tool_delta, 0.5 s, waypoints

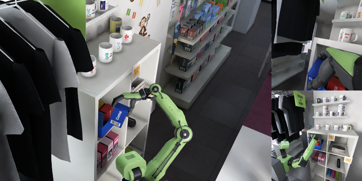R 21 1166 1361, -45 80 -39, -89 -43 15, 75, tips 15 0 124, 20 91 125, 4 89 125, -13 87 122. Camera 2550, 5 60 80, 100 -9 0

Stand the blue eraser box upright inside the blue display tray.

R484528507492496503485t502530498i500479499m500495500r500497500
